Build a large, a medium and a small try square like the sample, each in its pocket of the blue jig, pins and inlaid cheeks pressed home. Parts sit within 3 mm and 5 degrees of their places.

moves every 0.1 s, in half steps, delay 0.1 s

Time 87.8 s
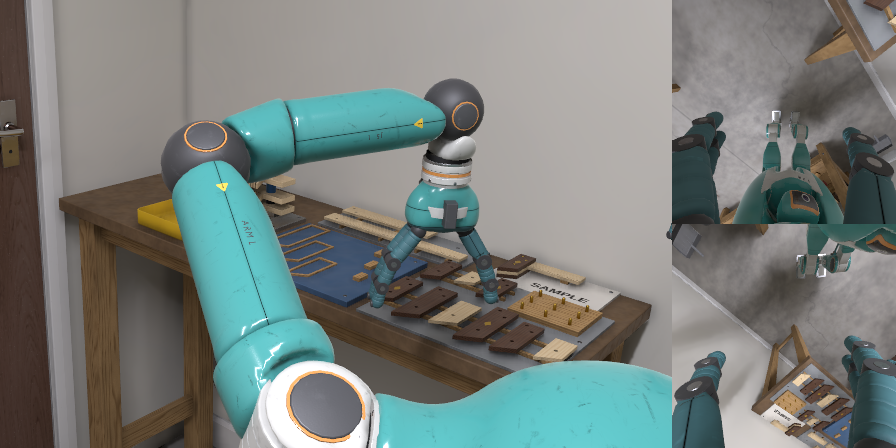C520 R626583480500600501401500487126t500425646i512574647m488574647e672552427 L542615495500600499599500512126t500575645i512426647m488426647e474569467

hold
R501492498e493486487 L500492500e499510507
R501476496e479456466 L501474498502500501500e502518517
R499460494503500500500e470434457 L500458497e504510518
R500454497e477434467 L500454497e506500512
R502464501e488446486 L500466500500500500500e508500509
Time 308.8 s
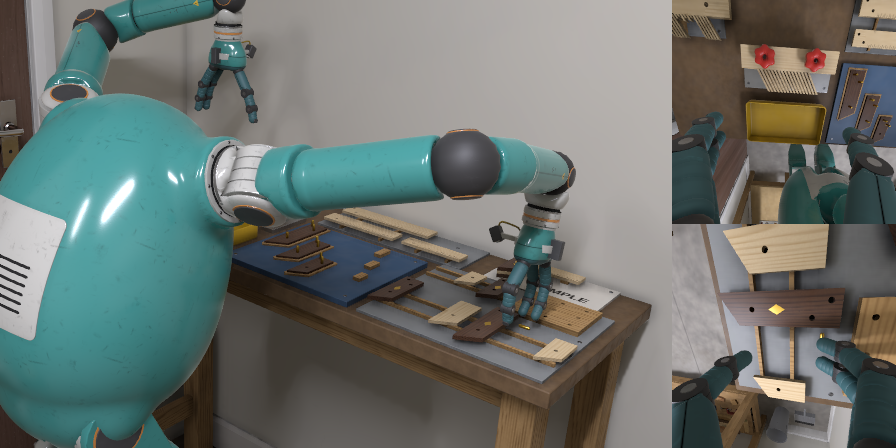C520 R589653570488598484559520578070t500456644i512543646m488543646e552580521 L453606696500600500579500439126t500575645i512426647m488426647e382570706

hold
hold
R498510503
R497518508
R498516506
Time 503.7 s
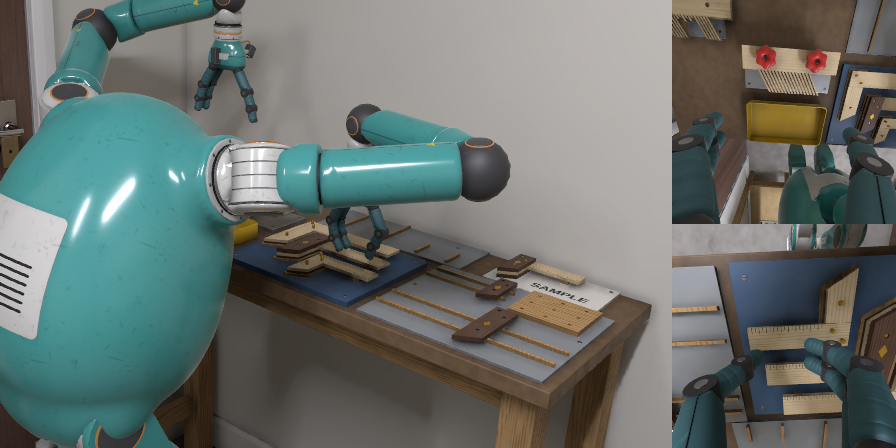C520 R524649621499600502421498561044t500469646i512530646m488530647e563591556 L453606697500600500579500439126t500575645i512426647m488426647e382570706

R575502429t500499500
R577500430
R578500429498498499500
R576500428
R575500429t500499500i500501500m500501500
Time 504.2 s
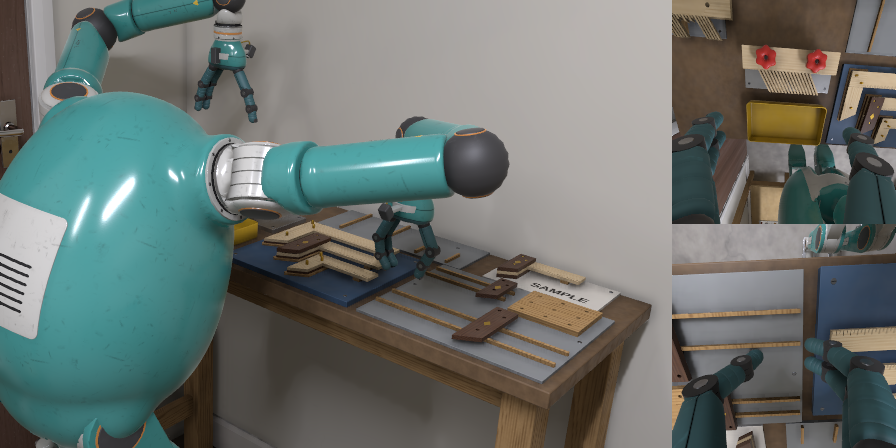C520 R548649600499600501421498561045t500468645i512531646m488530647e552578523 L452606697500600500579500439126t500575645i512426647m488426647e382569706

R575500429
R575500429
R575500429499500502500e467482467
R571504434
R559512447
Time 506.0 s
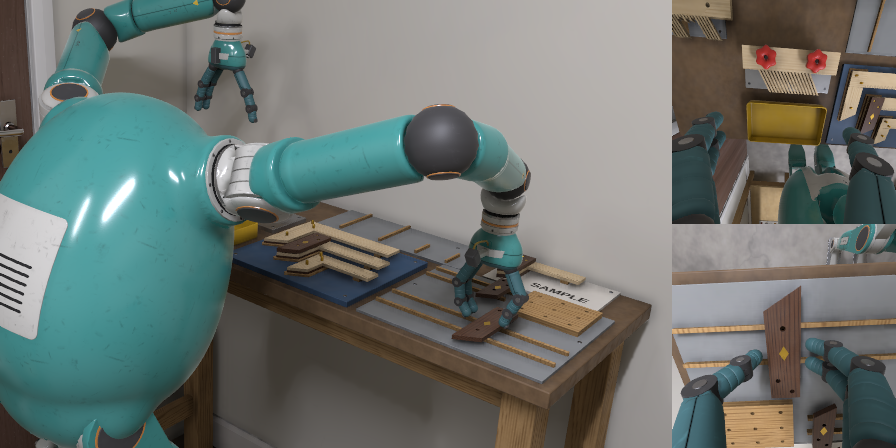C520 R576657573499600501421499562046t500467645i512531646m488531647e542571512 L452606697500600500579500439126t500575645i512426647m488426647e382570706

R500518500
R500516500500502500500
R500512500
hold
hold
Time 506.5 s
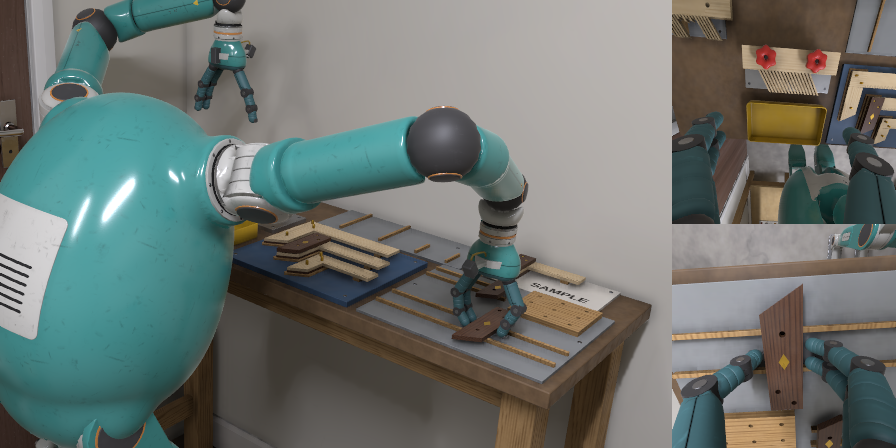C520 R576660573500600502422499563046t500467645i512531646m488531647e543571513 L453606697500600500579500439126t500575645i512426647m488426647e382570706

Rt500504500i500496500m500496500
Rt500505500i500495500m500495500
Rt500505500m500495500
Rt500505500i500495500m500495500
Rt500502500i500499500m500498500
Rt500507498i500495499m500495499
Rt500512497i500492498m500491498
Rt500514495i500490497m500490497
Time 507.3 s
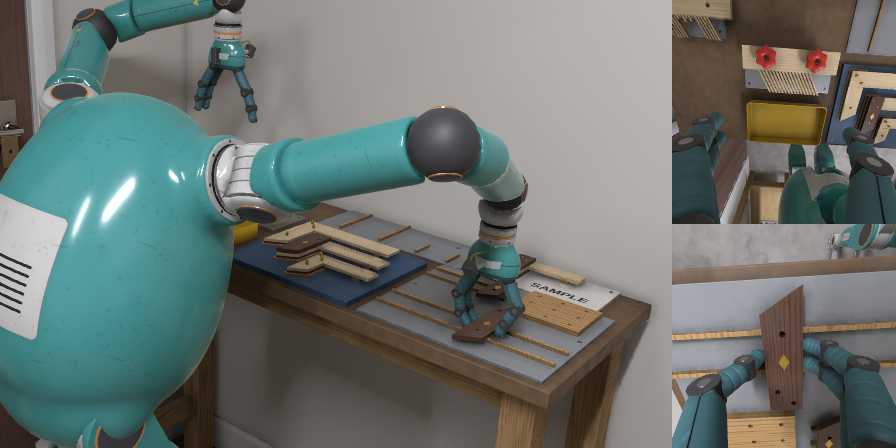C520 R576660573500600502422499563039t500471646i512527647m488527647e543571513 L452606697500600500579500439126t500575645i512426647m488426647e382570706

Rt500514496i500489497m500489497
hold
Rm500489497
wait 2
R500498500
R500492500
R500476500
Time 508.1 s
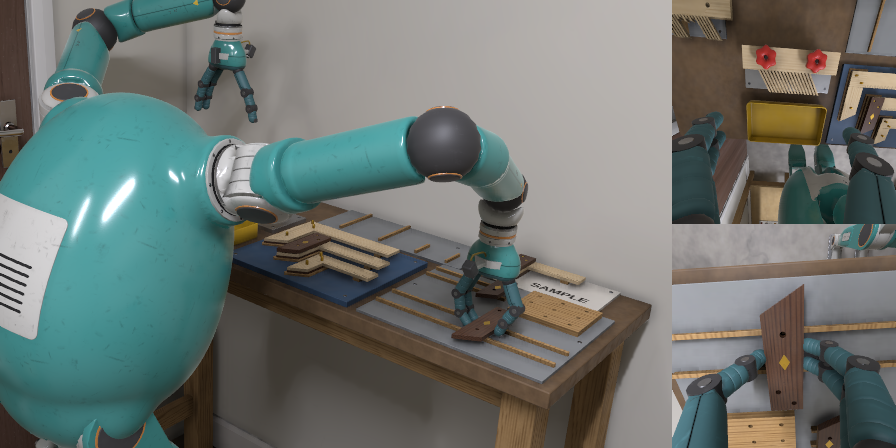C520 R576660573500600502422499563036t500473645i512527646m488527647e543571513 L453606697500600500579500439126t500575645i512426647m488426647e382570706

R499460502
R493454509
R481456521
R463472542
R448490561
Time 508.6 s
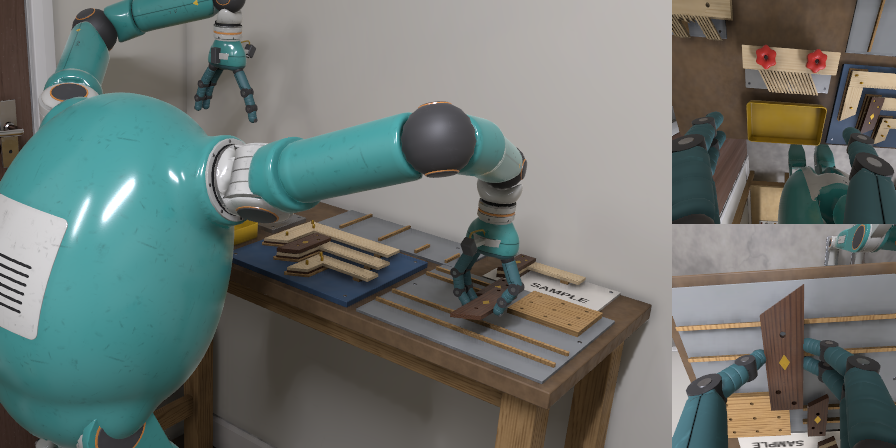C520 R574650575500600502422499562036t500473645i512527646m488527647e541569511 L452606697500600500579500439126t500575645i512426647m488426647e382570706

R439500569
R438500571
R438500571
R438500571
R439500569502500501500
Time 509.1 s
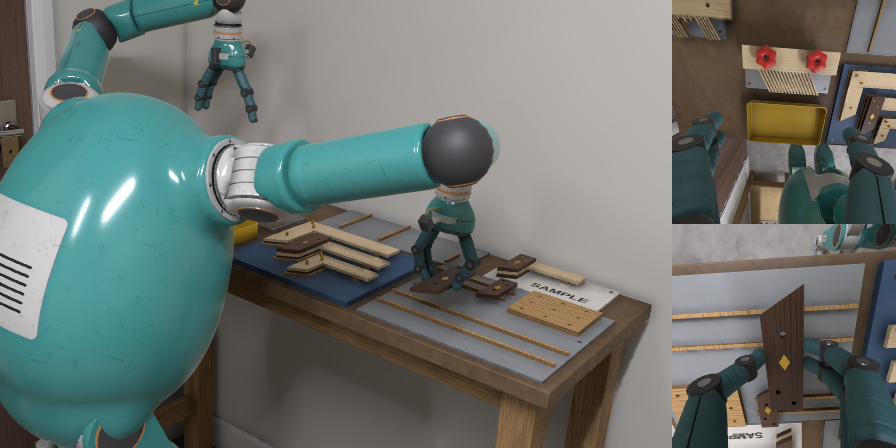C520 R558649593500600502422499563036t500473645i512527646m488527647e549576520 L452606697500600500579500439126t500575645i512426647m488426647e382570706

R439502569e540536566
R438502571e538534575
R438500571e534534584
R438500571e529534590
R438500571
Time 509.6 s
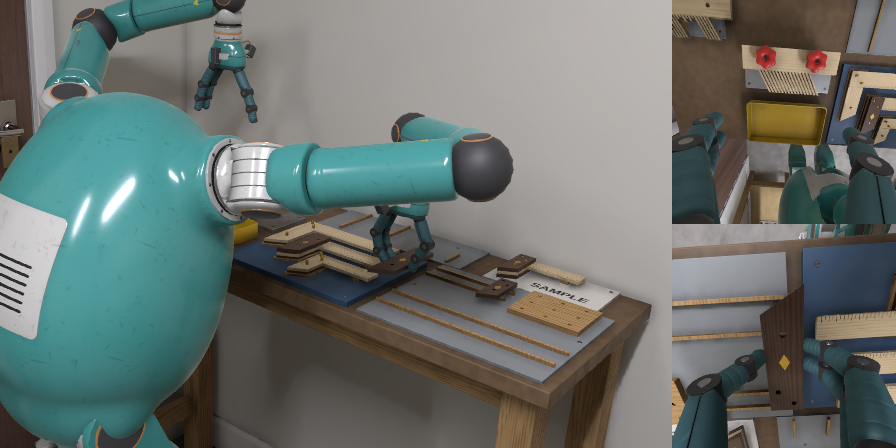C520 R540649613499600502422498563036t500473645i512527646m488527647e560586539 L453606697499600500579500439126t500575645i512426647m488426647e382570706

R439500569502500501500
R439500569
R438500571
R438502571
R438502571
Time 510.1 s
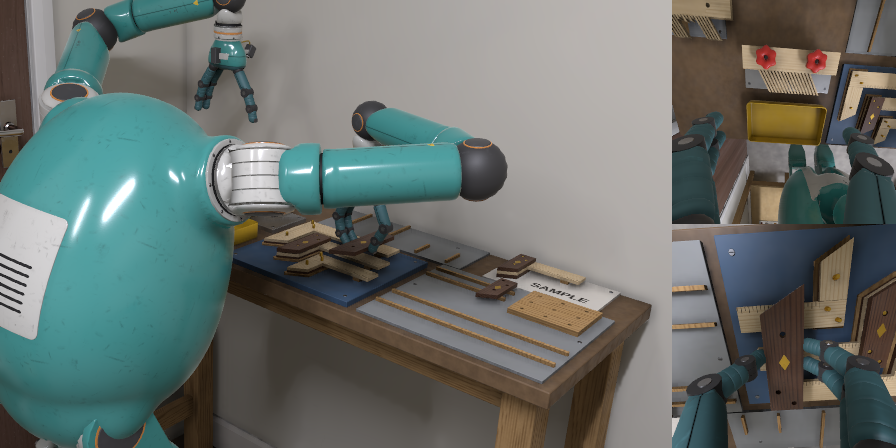C520 R521649634499600502422498562036t500473645i512527646m488527647e563595573 L453606697499600500579500439126t500575645i512426647m488426647e382570706

R439500569e476506593
R439500569
R438500571
R436502569502498501500
R440498568
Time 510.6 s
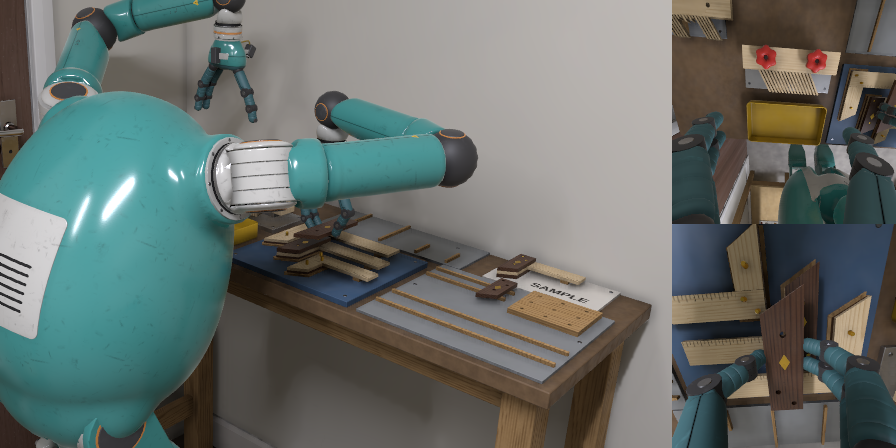C520 R505649651499600502422498562036t500473645i512527646m488527647e556597594 L452606697499600500579500439126t500575645i512426647m488426647e382569706

R449500559
R458504548
R471514531
R485522516
R495518506
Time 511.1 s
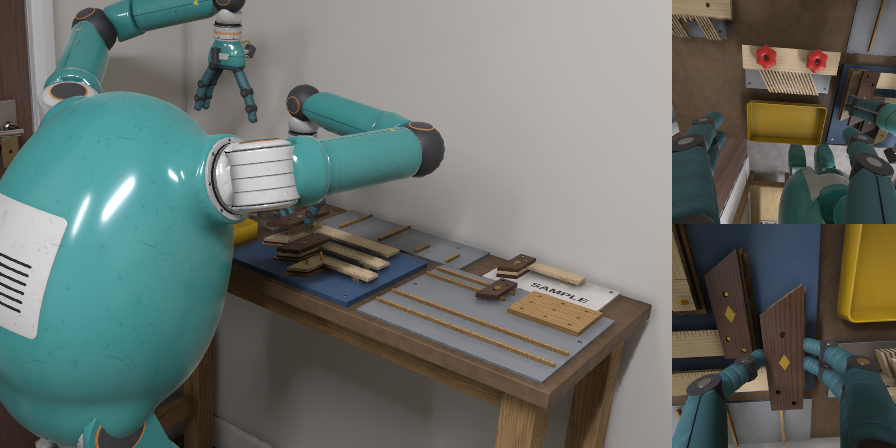C520 R492650666498600502421497562036t500473645i512527646m488527647e545599610 L452606697500600500579500439126t500575645i512426647m488426647e382569706

R500510500
R498506499
R500502500
hold
hold
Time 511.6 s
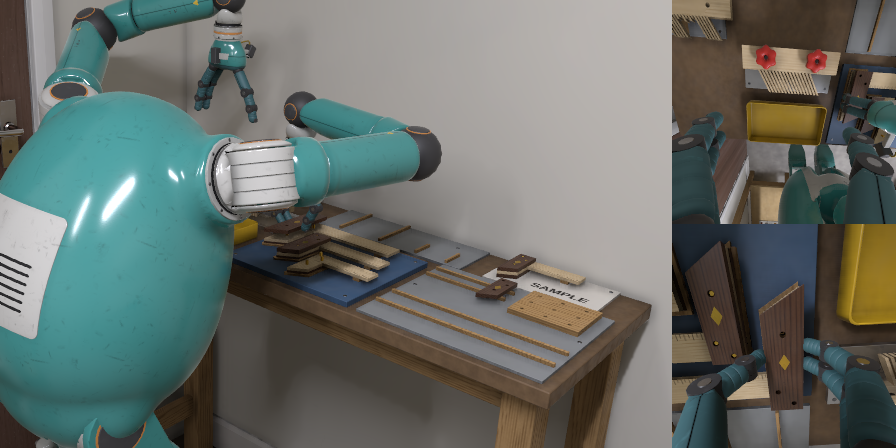C520 R492653667498600503421497562036t500473645i512527646m488527647e545601611 L452606697500600500579500439126t500575645i512426647m488426647e382569706

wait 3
R500502500498500499500
R500504500
R500504500
R500504500
R500504500
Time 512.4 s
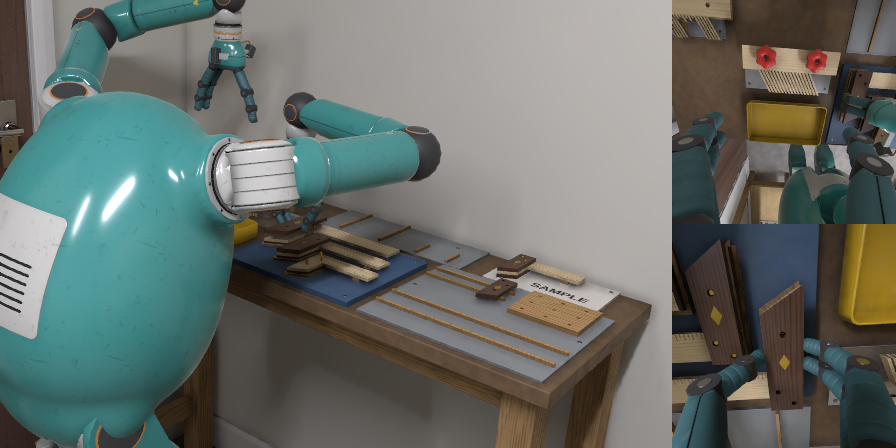C520 R492654667499600502421498562036t500473645i512527646m488527647e545601611 L452606697500600500579500439126t500575645i512426647m488426647e382569706

R500504500
R500504500
R498504499
R498504499
R500502500
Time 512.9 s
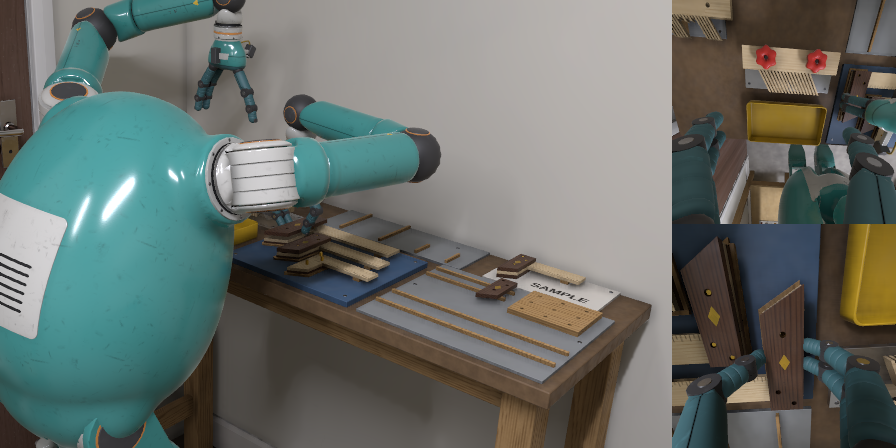C520 R492655667499600502421498562036t500473645i512527646m488527647e545602611 L453606697500600500579500439126t500575645i512426647m488426647e382569706

hold
hold
R500502500
R500504500
R500504500
R500504500
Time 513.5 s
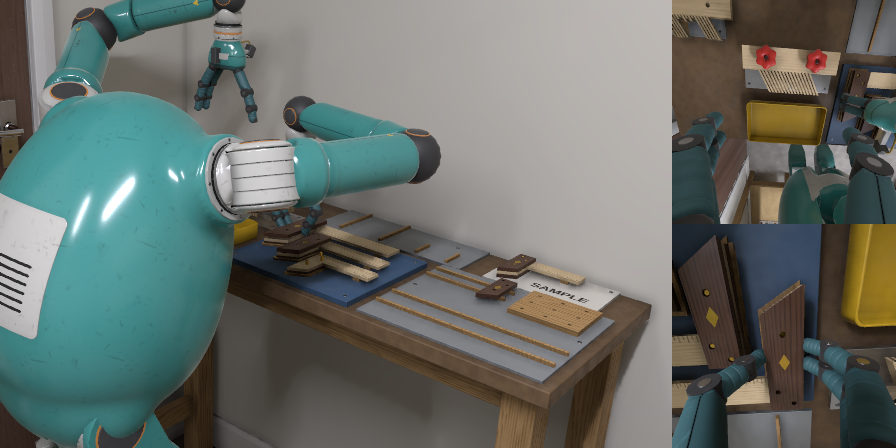C520 R492656667499600502421498562036t500473645i512527646m488527647e545602611 L453606697500600500579500439126t500575645i512426647m488426647e382569706

hold
R500502500
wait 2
Rt500510498i500492498m500491498
Rt500503499i500497499m500497499
Rt500499500i500501500m500501500
Rt500498500i500502500m500502500
Rt500497500i500503500m500503500
Rt500497500i500503500m500503500
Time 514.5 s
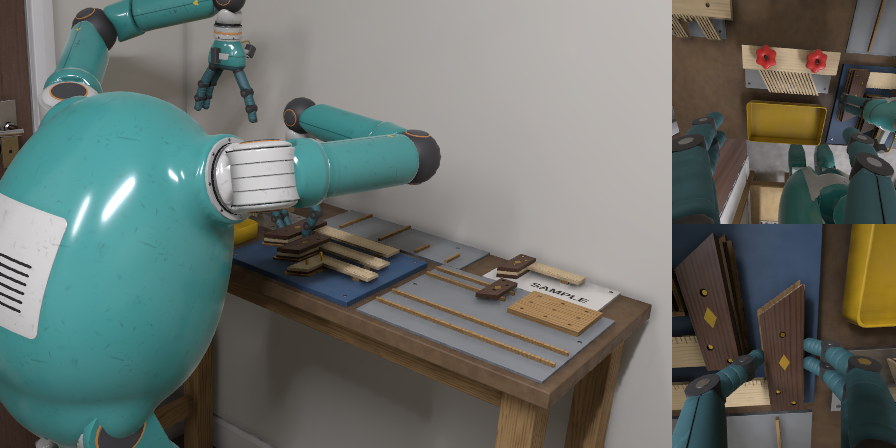C520 R492656667499600502421498562041t500470645i512529646m488529647e545603611 L453606697500600500579500439126t500575645i512426647m488426647e382569706

Ri500503500
Rm500502500
Rt500499500
hold
Rt500499500
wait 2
R500480500e500480503
R505460496
R535460481
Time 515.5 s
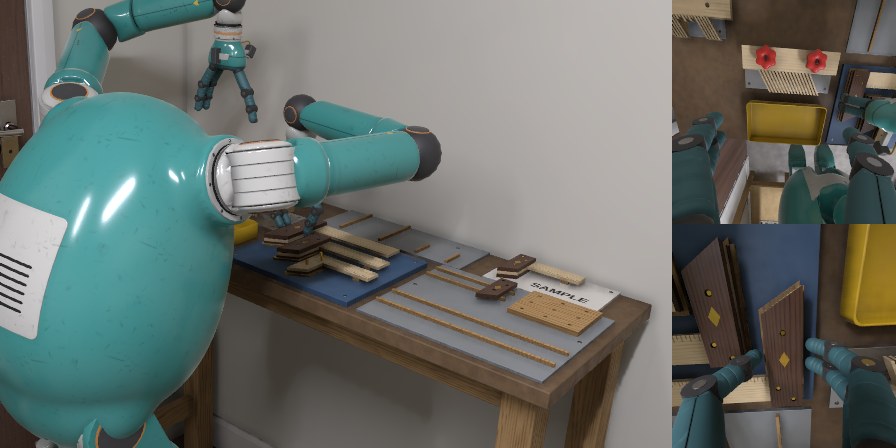C520 R492652666499600502421498562047t500467645i512532646m488531647e545599611 L453606697500600500579500439126t500575645i512426647m488426647e382570706

R565472465t500501500m500499500
R585488452498500499500i500499500
R590498449i500500501
R590502449t500504500i500497500m500497500
R590500449t500501500i500499500m500499500
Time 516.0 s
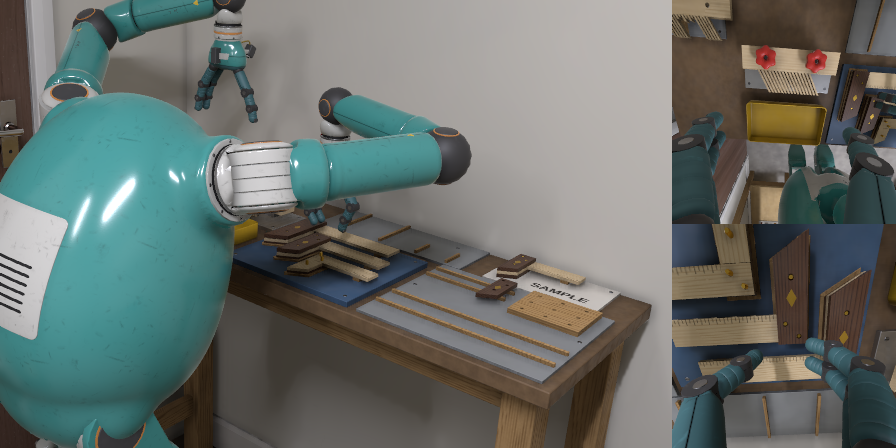C520 R514649654499600502421498562045t500469645i512531647m488530647e557597591 L453606697500600500579500439126t500575645i512426647m488426647e382570706

R593500448
R590502449e523486414
R592502447e516482417
R590500449497502500500t500501500m500499500
R592500450i500499500
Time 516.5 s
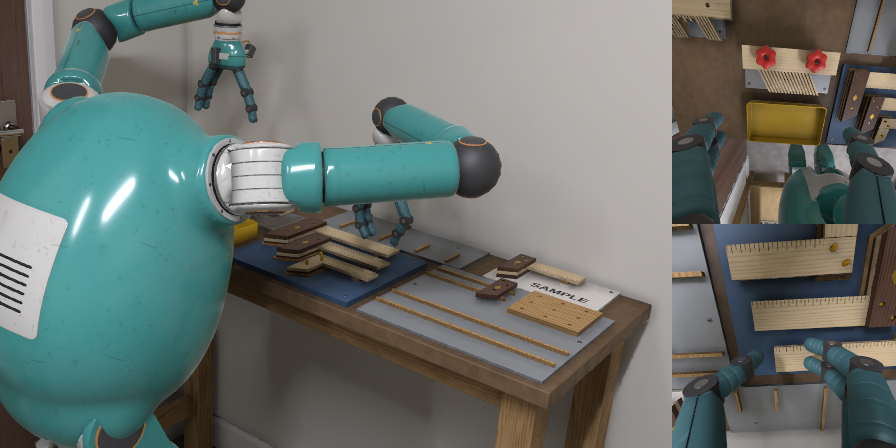C520 R537649641499600502422498562043t500469645i512530647m488530647e563595572 L452606697500600500579500439126t500575645i512426647m488426647e382570706

R593502448
R592502447
R590500449
R589500450i500499500
R590502449
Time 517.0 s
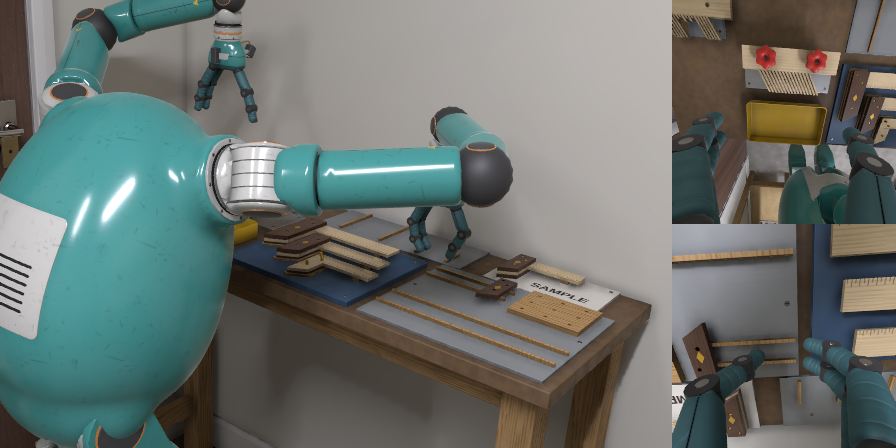C520 R563649627499600501422498562042t500470645i512530647m488529647e563592553 L452606697500600500579500439126t500575645i512426647m488426647e382570706

R590500449t500504499i500497499m500497499
R588500452t500501500i500499500m500499500e495490474
R575508459e497492485
R557514468e497498488
R532518482498502499500
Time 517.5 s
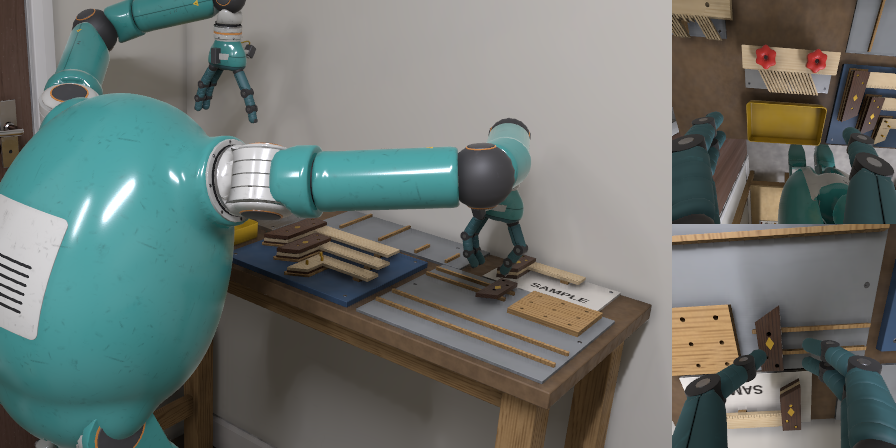C520 R587650614499600501422498562039t500471645i512528646m488528647e562590543 L453605697500600500579500439126t500575645i512426647m488426647e382569706

R511522493
R500516500500500500500
hold
hold
hold
hold
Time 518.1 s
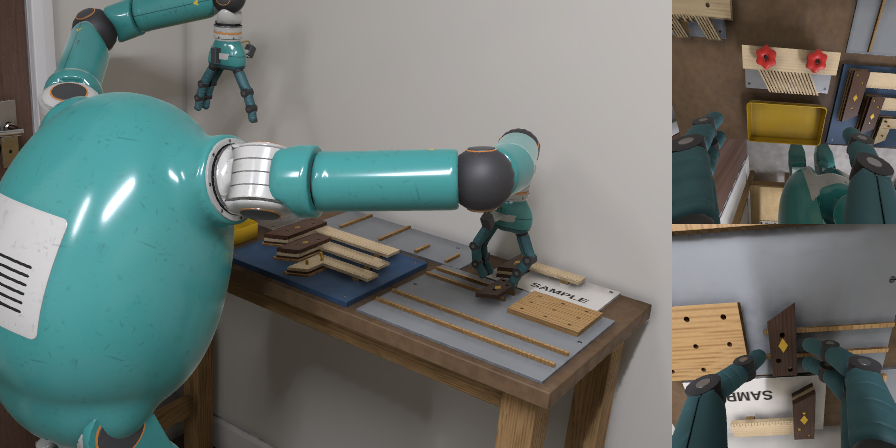C520 R589654613499600501422499563039t500471645i512528646m488528647e562591543 L453606697500600500579500439126t500575645i512426647m488426647e382569706

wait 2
R494508488t500499500i500501500m500501500
R489518479500498500500t500498500m500502500
R489520479
R491518485m500501500
R498516493
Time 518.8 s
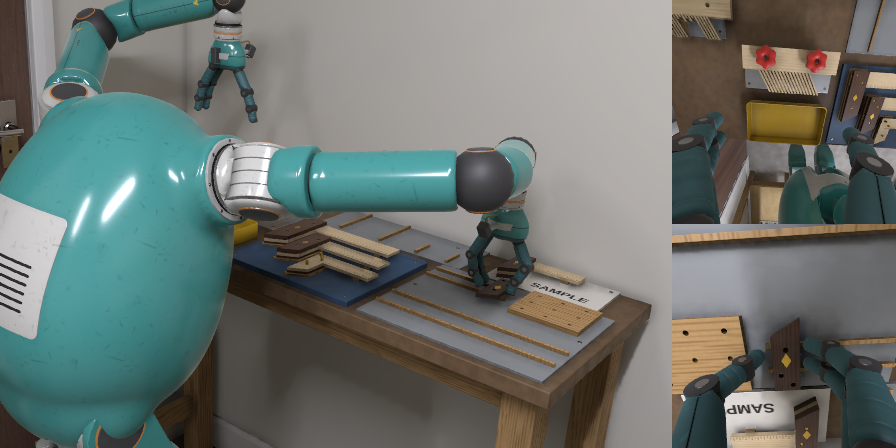C520 R587657609499600501422499562042t500470645i512529646m488529647e561590539 L453606697500600500579500439126t500575645i512426647m488426647e382569706

R500514497t500502500i500498500m500497500
R502508497t500504500
R505504496t500503500i500497500m500497500
R506500495501500498500i500499500
R506500495t500506499i500495499m500495499
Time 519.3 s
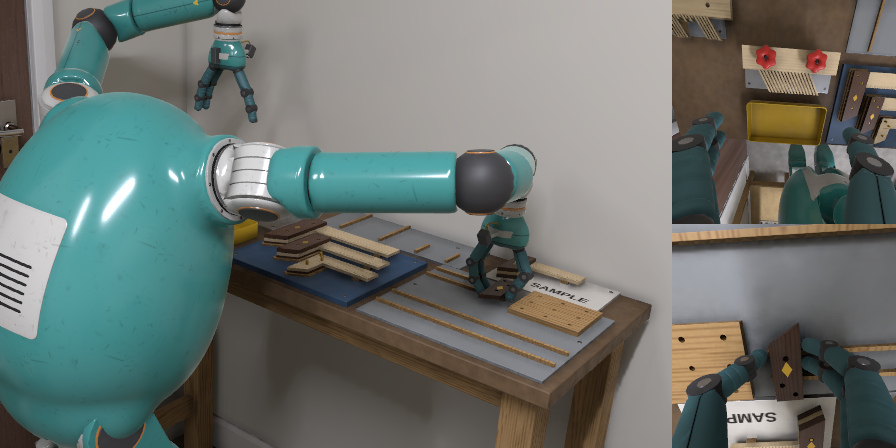C520 R587660608499600501422499562037t500473645i512527646m488527647e561591538 L452606697500600500579500439126t500575645i512426647m488426647e382569706

Rt500502500i500499500m500499500
Rt500506498i500495499m500495499
Rt500510497i500493498m500492498
Rt500512496i500491498m500490497
Rt500511497m500489497
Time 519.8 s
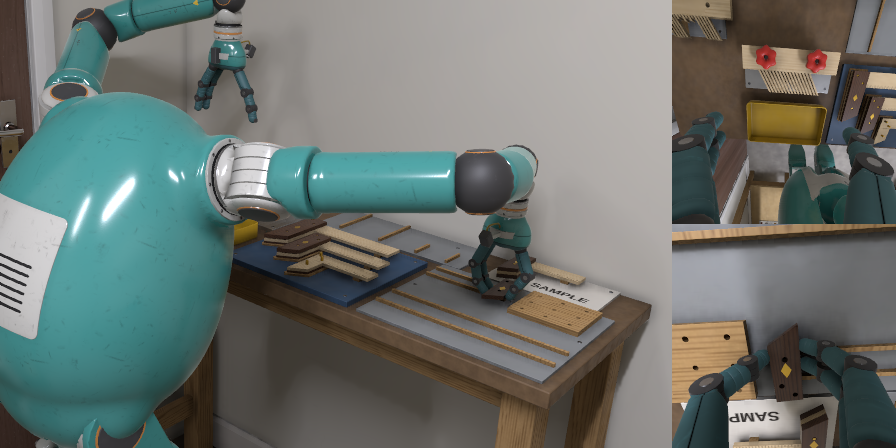C520 R588660608500600501422499562030t500477644i512523646m488524646e561590538 L453606697500600500579500439126t500575645i512426647m488426647e382569706

Ri500492498
Rt500511497i500492498
hold
hold
R500496500
R500490500
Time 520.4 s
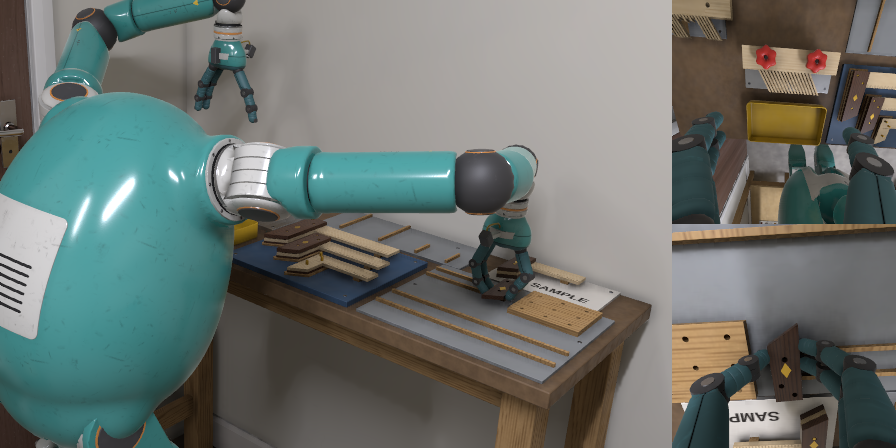C520 R588659608500600501422499562029t500477645i512523646m488524646e561590538 L453606697500600500579500439126t500575645i512426647m488426647e382569706

R500476500
R499464502
R486458505
R469460507
R443474512
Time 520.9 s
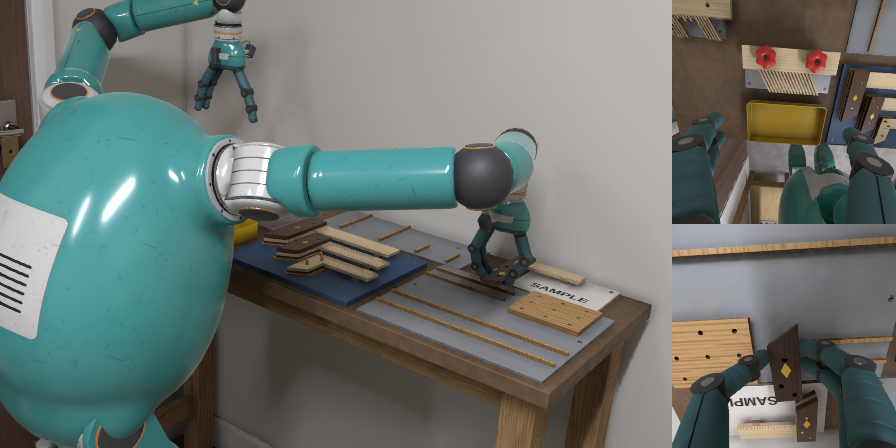C520 R586651608500600502422499562029t500477645i512523646m488524646e560588537 L453606697500600500579500439126t500575645i512426647m488426647e382569706

R422490516
R412498515499502502500
R411500517
R411500517502502501500
R411500517502502501500e501494511
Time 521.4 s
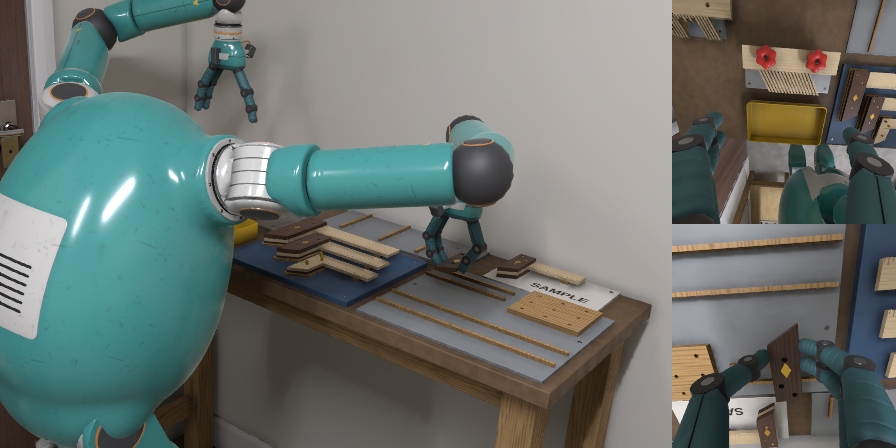C520 R563649612500600501422499563029t500477645i512523646m488524646e560587536 L452606697500600500579500439126t500575645i512426647m488426647e382569706

R410500519
R411500520
R413500518500502503500
R411500517
R412498515
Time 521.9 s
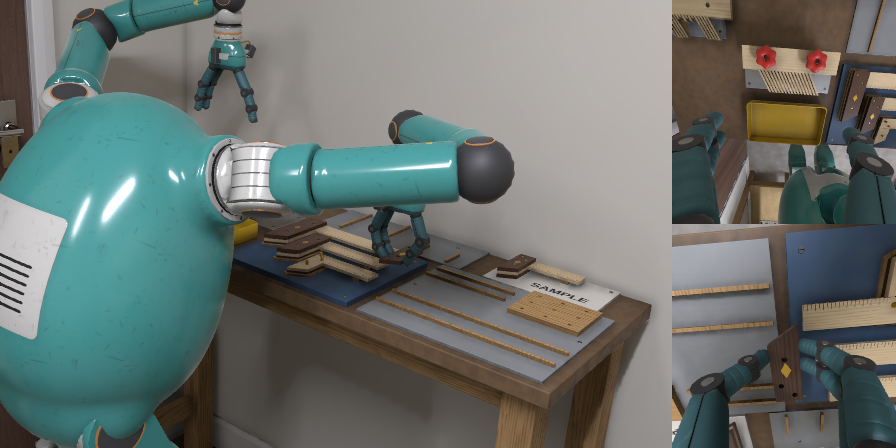C520 R539649617499600502423498564029t500477645i512523646m488524646e561588543 L453606697500600500579500439126t500575645i512426647m488426647e382570706

R413498518500502500500
R411500520
R411500517
R412500515500502503500e497508579
R418500515
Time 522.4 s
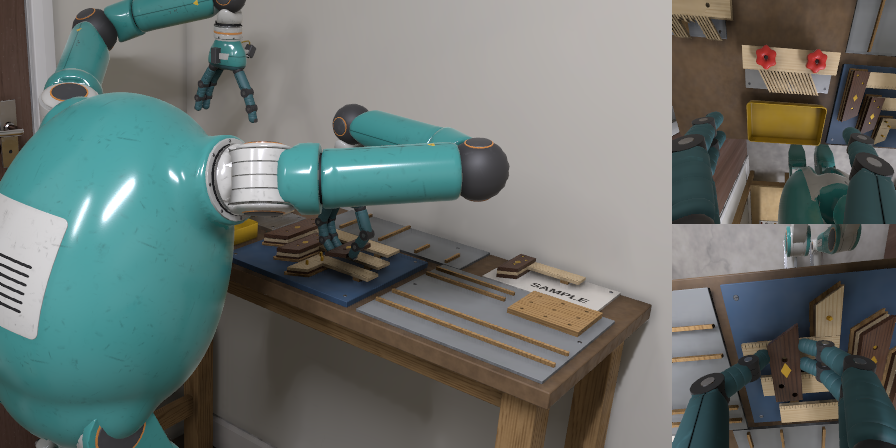C520 R514649621499600502424498565029t500477645i512523646m488524646e564593561 L453606697499600500579500439126t500575645i512426647m488426647e382570706

R431502515
R449508511
R469516507
R488524503
R496520499
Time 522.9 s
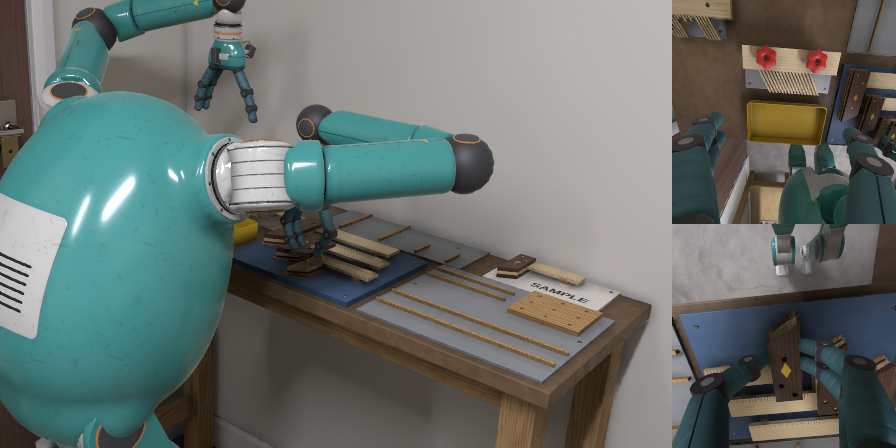C520 R499652624498600502424498565029t500477645i512523646m488524646e561595579 L452606697499600500579500439126t500575645i512426647m488426647e382569706

R500510500
hold
hold
R500500500
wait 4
R498502499
R500502497502500501500
R500502497
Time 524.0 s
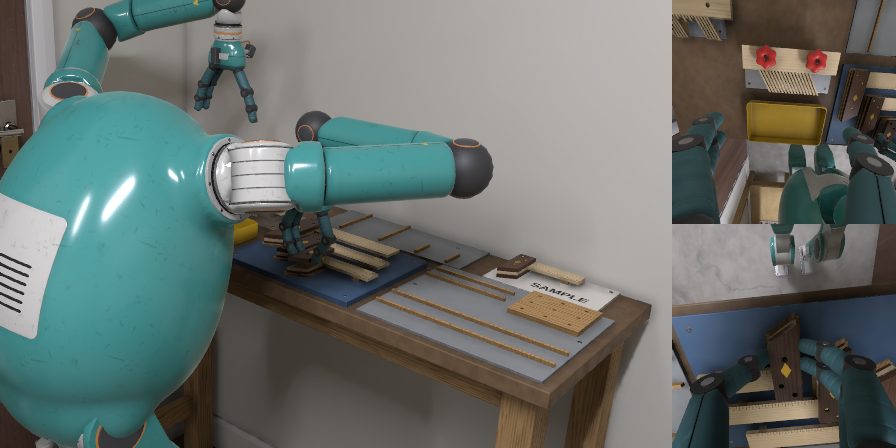C520 R499654624498600502424497565029t500477645i512523646m488524646e561598578 L452606697500600500579500439126t500575645i512426647m488426647e382569706

R500502500
R500504500
R500504500
R500504500
R500506500
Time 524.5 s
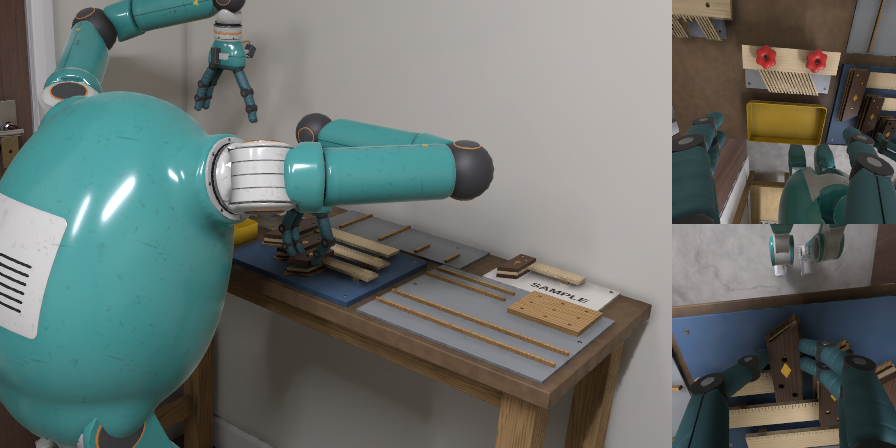C520 R499655624497600502424496565029t500477645i512523646m488524646e561598578 L452606697500600500579500439126t500575645i512426647m488426647e382569706

hold
hold
hold
R500502500
R500504500
R500504500
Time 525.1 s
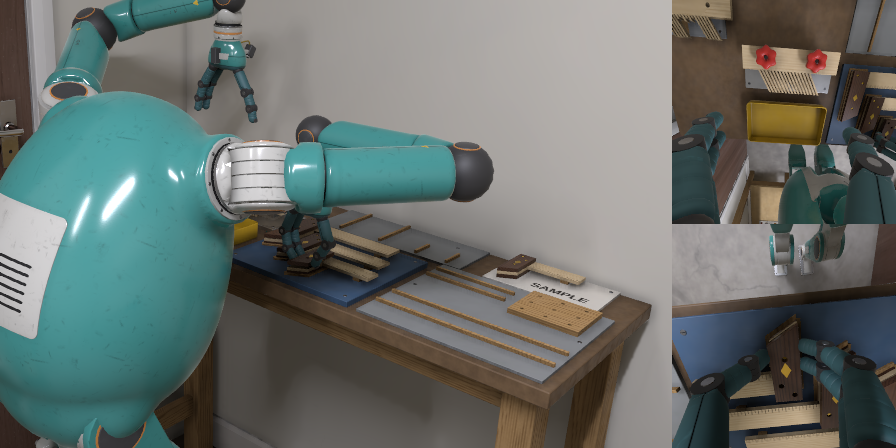C520 R499656624497600502424496565029t500477645i512523646m488524646e561599578 L452606697500600500579500439126t500575645i512426647m488426647e382569706

R500504500
hold
R500502500
hold
hold
